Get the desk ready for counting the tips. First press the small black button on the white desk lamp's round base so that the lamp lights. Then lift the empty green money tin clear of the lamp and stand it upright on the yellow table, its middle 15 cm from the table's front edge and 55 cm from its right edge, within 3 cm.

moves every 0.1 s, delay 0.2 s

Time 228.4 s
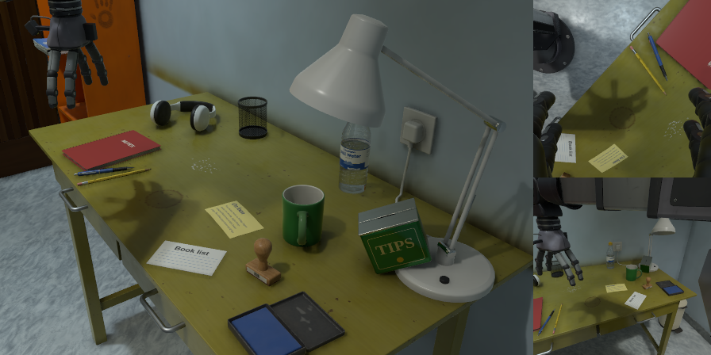C527 R406584510500600500515500599126t518426647i518574647m482574647r482426647e401523486

hold
R506500496500503501500t500506500i500494500m500494500r500506500
R515500489501507502500t500512500i500489500m500489500r500511500
R528500480502512503500t500511500i500489500m500489500r500511500
R538500472502516504500t500503501i500494502m500494502r500506502
R544500467502518504500t500516503i500474503m500474503r500526503
R544499465503519503500t500499499i500498499m500498499r500502499
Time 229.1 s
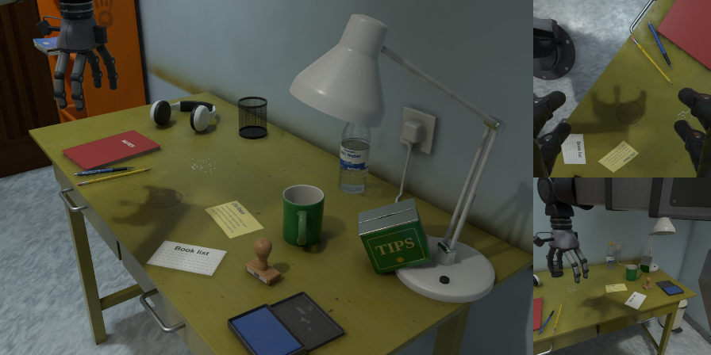C527 R418584501495600503534499594109t518437648i518562648m482562648r482438648e411523478

R544499464503519503500t500498498
R544499462502519503500t500498498i500502498m500502498r500498498
R543499461502519502500t500500499i500506499m500506499r500494499
R542499461503519502500
R541499459503520502500
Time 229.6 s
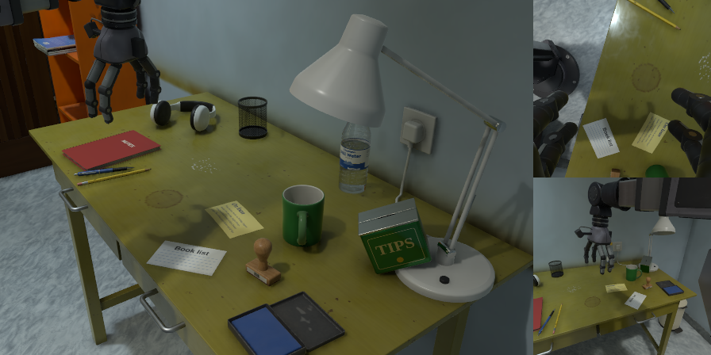C527 R439584485492599509561498579098t518441647i518555647m482555647r482445647e432523457

R540499459502519501500t500499500
R539499458502520500500
R537499458502520500500
R536499457502519501500
R536499455503519500500
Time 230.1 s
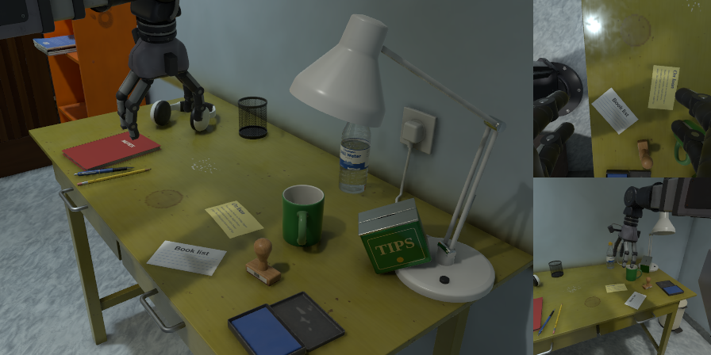C527 R459583463494598517585496553105t518440647i518560647m482560647r482440647e447523434

R535499455503520499500
R533499455502520499500
R532499457502519499500
R532499457502519499500
R531499457502519499500
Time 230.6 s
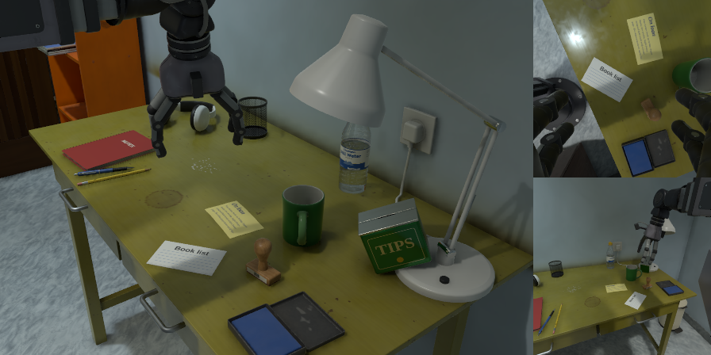C527 R480583438501597524598495517105t518440647i518561647m482561647r482440647e457523412

R531498457503520499500
R532498457503520498500
R531498459502519498500
R531498460503519498500
R530498462503519497500
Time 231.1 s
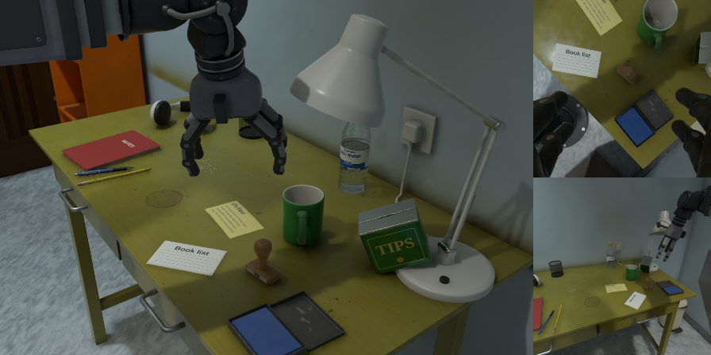C527 R495582418511596527599493485105t518440647i518561647m482561647r482439647e465523392

R531497463503519497500
R532497465503519497500
R535496467504519497500
R536496470505519497500
R538495472506519496500
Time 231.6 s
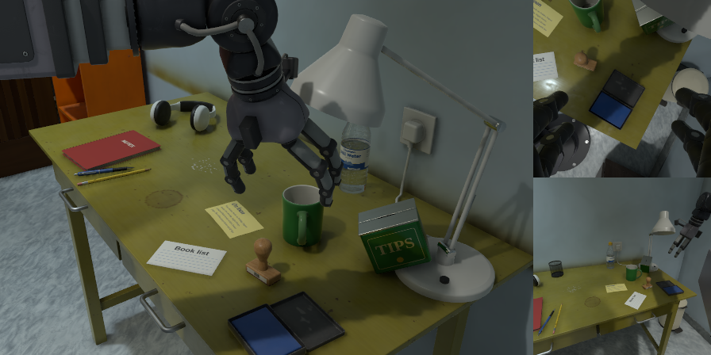C527 R512580400524593528588491452105t518440647i518561647m482561647r482439647e472523377

R540494476506519496500
R542493481507518496500
R544492486508517496500
R546492490509517496500
R548491495510517496500
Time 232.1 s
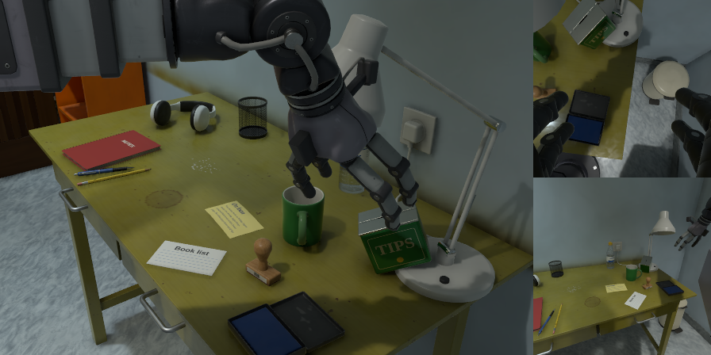C527 R534577388539587529567495426105t518440647i518561647m482561647r482439647e485523368

R549490502511516496500
R551489509512515496500
R549488515513514497500
R549488521513513497500
R545488524513511497500
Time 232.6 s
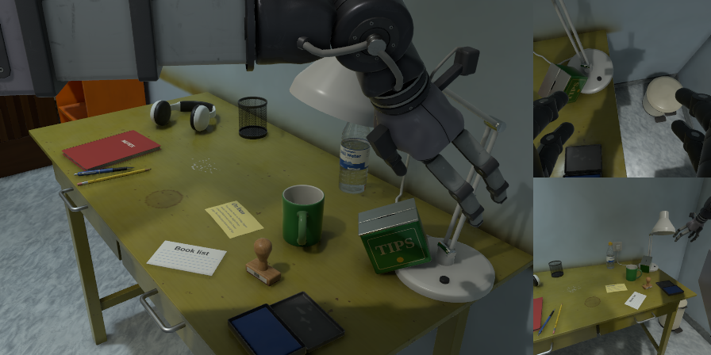C527 R562570392553578534541511410105t518440647i518561647m482561647r482439647e502523368

R537489523512509498500
R528491519510507499500
R520493516507505499500
R512496510504502499500
R505498504
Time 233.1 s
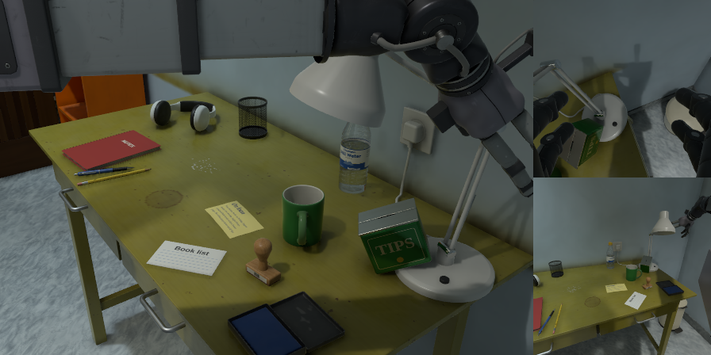C527 R578566403560570539529526408105t518440647i518561647m482561647r482439647e516523375

hold
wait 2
R500501500
R500504500e499505501
R500510500e499510501
R500516500e499516501
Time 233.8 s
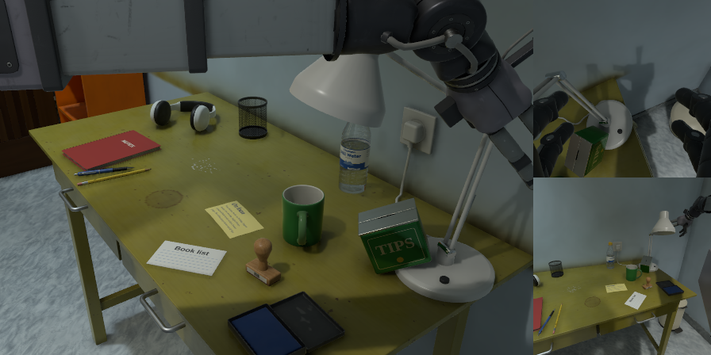C527 R579566403560570539530527408105t518440647i518561647m482561647r482439647e517523375

R500519500e499519500
R500523500e500521501
R500527500e501523502
R500529500e502523502
R500529500e501523502
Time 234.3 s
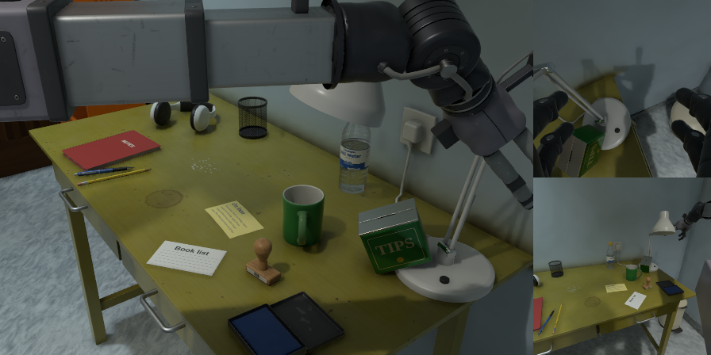C527 R579575403560570539529526408105t518440647i518561647m482561647r482439647e517533375

R500528500e501523501
R500526500e500523501
R500526500e499523500
R500527500e500523501
R500527500e500523501
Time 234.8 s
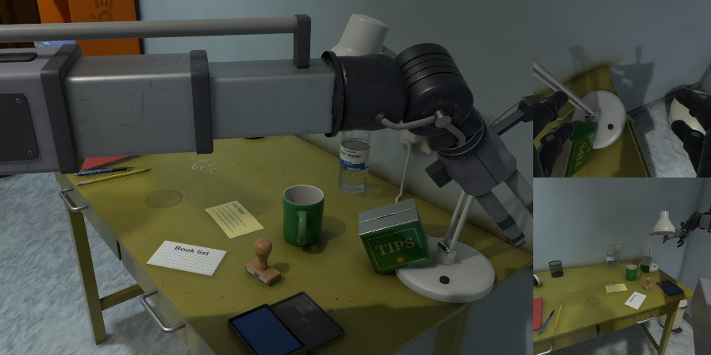C527 R579588403559571539529526408105t518440647i518561647m482561647r482439647e518546375

R500527500e500523501
R500526500e500523501
R500527500e500523500
R500526500e500523500
R500526500e500523500
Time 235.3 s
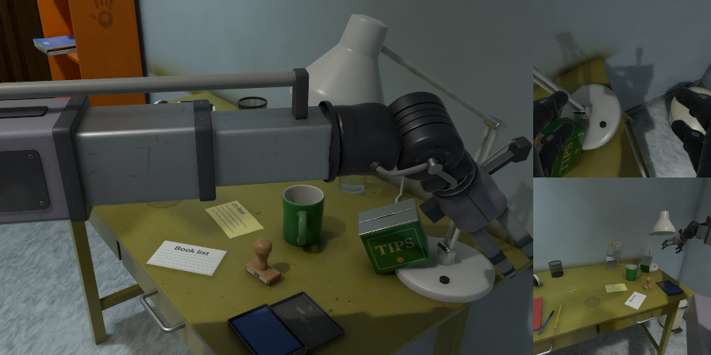C527 R579601403559571539529526408105t518440647i518561647m482561647r482439647e518558376

R500527500e500523500
R500528500e500523501
R500527500e500523501
R500526500e500523500
R500526500e500523500
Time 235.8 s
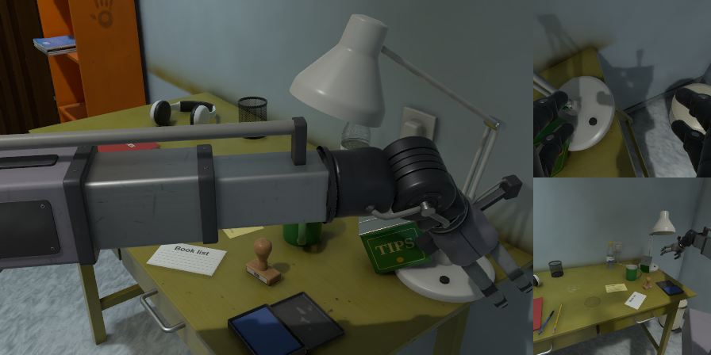C527 R579613403559571539529526408105t518440647i518561647m482561647r482439647e518571376

R500527499e500523500
R500526499e500523500
R500524500e499523500
R500520500e497523499
R500515500e498517500
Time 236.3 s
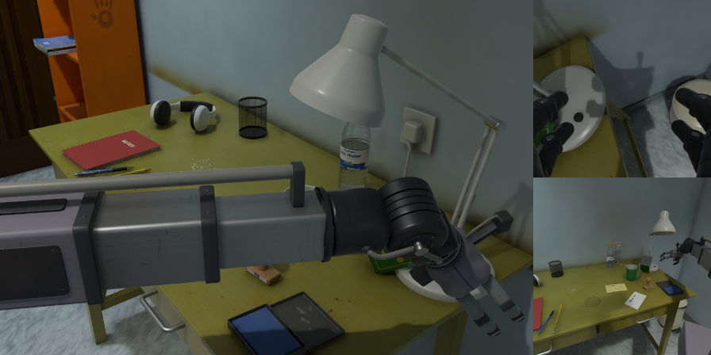C527 R579626403559571539529526408105t518440647i518561647m482561647r482439647e518583375

R500509500e499509500
hold
hold
R500500502500501500500
R504503510498502502500
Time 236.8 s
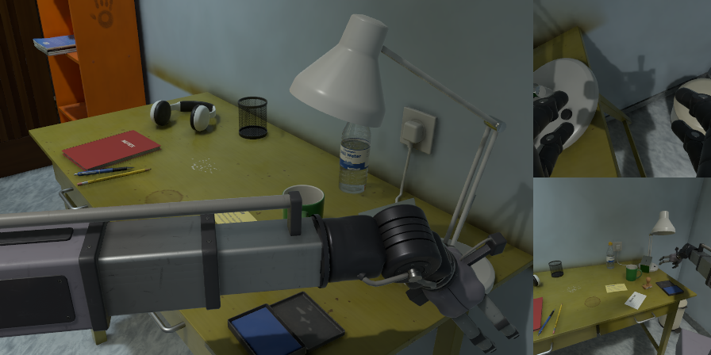C527 R579631403560570539530526408105t518440647i518561647m482561647r482439647e517588375

R508507518497503504500
R509510520495504505500
R506511517494504506500
R502510512494502505500
R501508506495501504500
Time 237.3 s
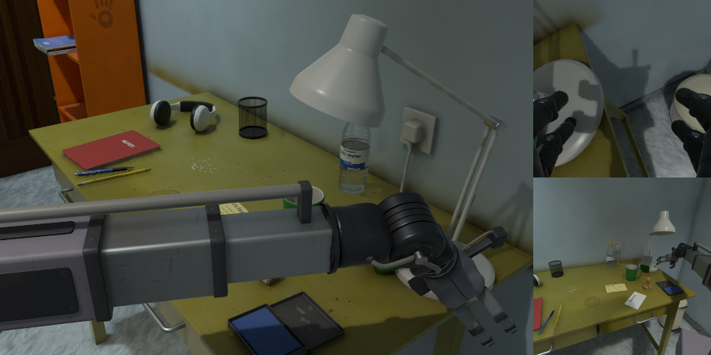C527 R582634409558575533524523406105t518440647i518561647m482561647r482439647e522588386

hold
R500502500499500501500r500501500
hold
Rr500502500
R499500501
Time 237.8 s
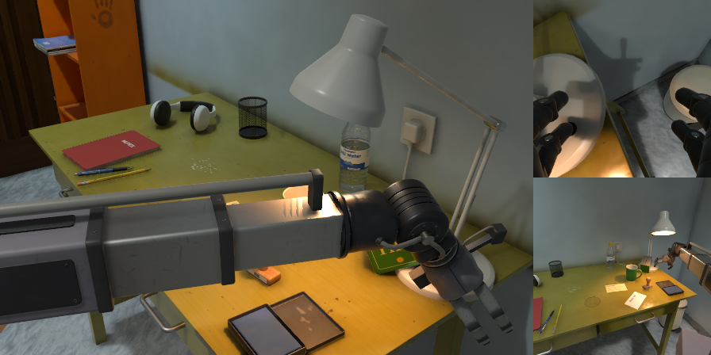C527 R582637411555579528521520404105t518440647i518561647m482561647r482438646e524588388

R499496499501501496500
R498490498502502493500r500503500
R496484495503505488500
R495480493502508486500r500500501
R494477493501510484500r500499500
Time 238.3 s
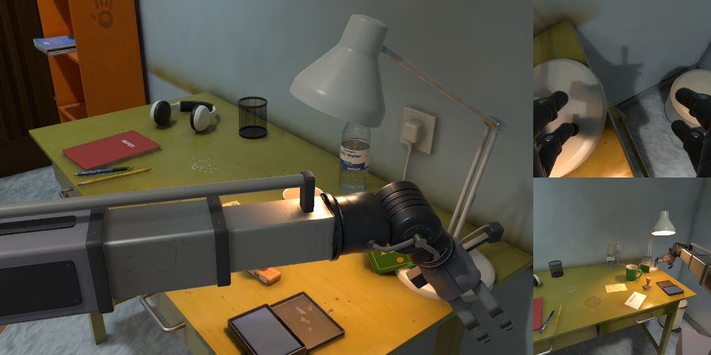C527 R581633410562573528519521404105t518440647i518561647m482561647r482441646e519588387

R494475496501510483500
R492472501501509482500
R491470506501507482500
R490468515501505482500
R490466524501504482500
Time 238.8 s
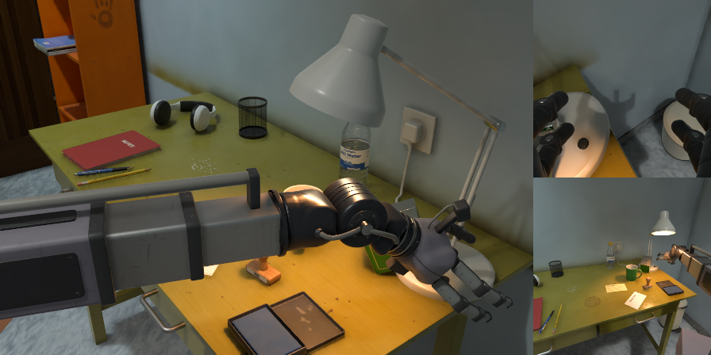C527 R578619409584551518510519402105t518440647i518561647m482561647r482440646e502588391

R489470535501501484500
R490476544501500487500
R492487549499502493500
R493497551497505498500
R494505540496507502500
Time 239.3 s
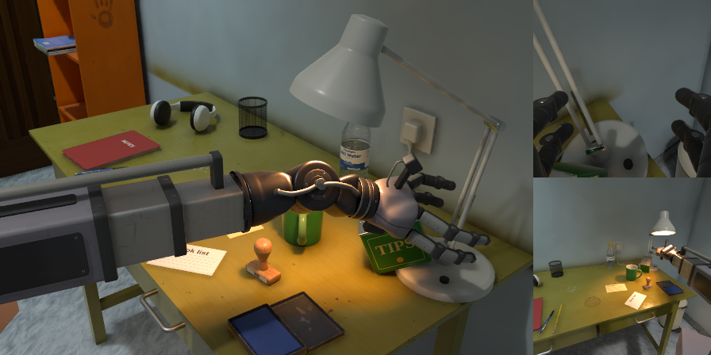C527 R573606428595529515510517402105t518440647i518561647m482561647r482440646e492588408

R494509525496507504500
R496508511498504504500
hold
R500501500
R500500500500500500500
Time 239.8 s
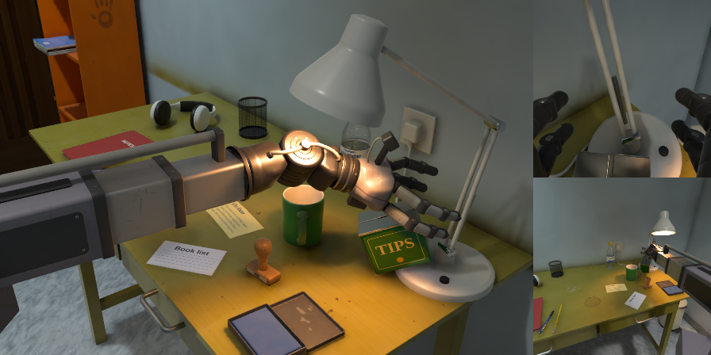C527 R571609440594533506501513401105t518440647i518561647m482561647r482440646e491588423

hold
R499501501500501501500t500503500i500499499m500499499r500504500
R496506504498503503500t500505500i500496499m500496499r500506500
R492512507497505506500i500496500m500496500r500506500
R486519509495507510500t500503500i500495500m500495500r500506500
R481524508494509514500t500502500i500494500m500494500r500506500
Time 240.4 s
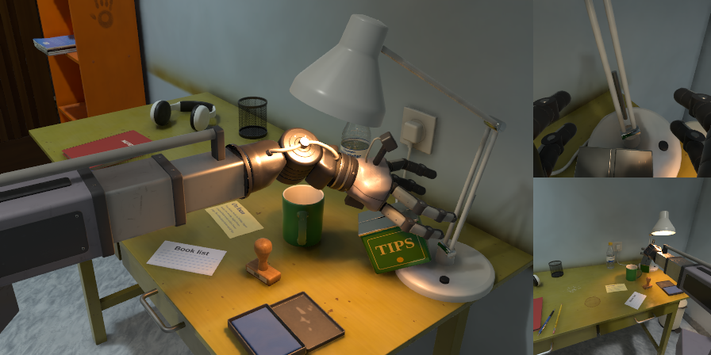C527 R569611441593537501497511401098t518444647i518557646m482557646r482445646e491588427

R478525508494508514500t500502500r500506500
R479521505495506513500t500502500i500495500m500495500r500506500
R483516503496504510500t500503500i500494500m500494500r500506500
R488512502497503508500t500504500i500494500m500494500r500506500
R493507501t500504500i500494500m500494500r500506500
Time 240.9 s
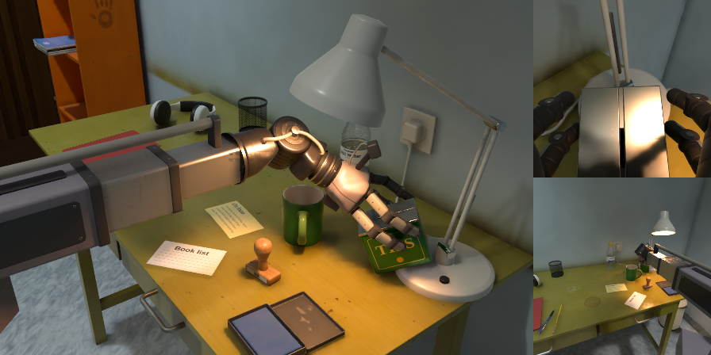C527 R559622444582555486484499401087t518447646i518550646m482550646r482453646e488588437

Rt500504500i500494500m500494500r500506500
Rt500504500i500495500m500495500r500505500
Rt500504500i500495500m500495500r500500501
Rt500504500i500495500m500495500
Rt500505500i500495500m500495500
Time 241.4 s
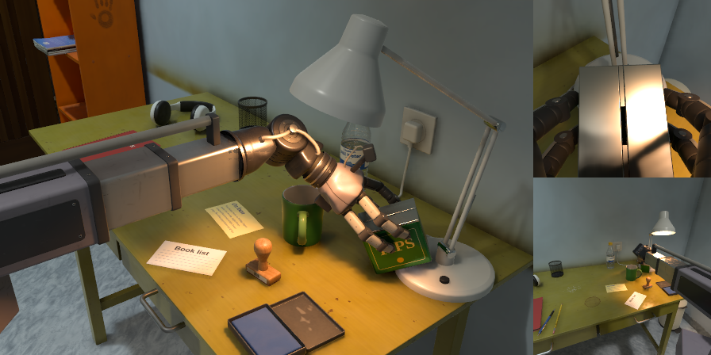C527 R557624444580558484483497402073t518453646i518542646m482542646r482458646e488588439

Rt500505500i500495500m500501500
Rt500501500i500501500m500501500r500500499
Rt500506500i500490499m500489499r500510499
Rt500513499i500480497m500479497r500520497
Rt500519497i500471494m500472494r500527495
Ri500473494
R500500501
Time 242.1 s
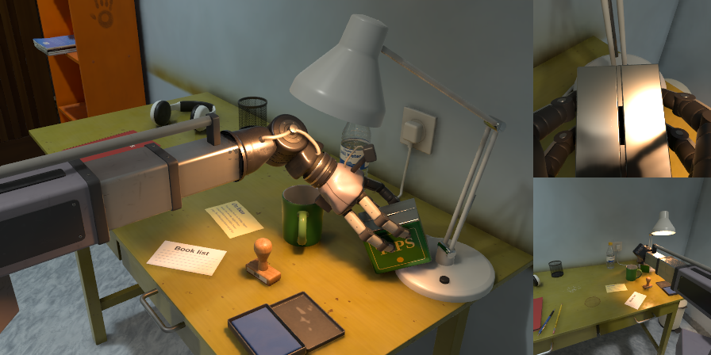C527 R557624444580558484483497402064t518458646i518538646m482538646r482458646e488588438

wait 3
R500498500
R500492500e500491500
R500483500e500484500
R499474500e498478500
R499469500e497476500
R499471500e498476500
